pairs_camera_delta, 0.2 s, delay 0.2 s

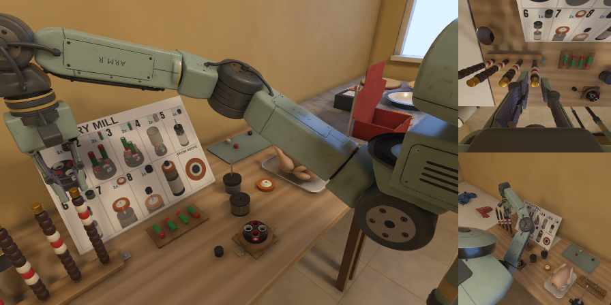R -293 60 471, 5 86 50, 75 -37 55, 23. Base. Camera 510, -5 -86 -50

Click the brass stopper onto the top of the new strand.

position x=+0 y=+2 z=+1 grip=-13 | base forward=+0 left=+0 turn_left=+0.0
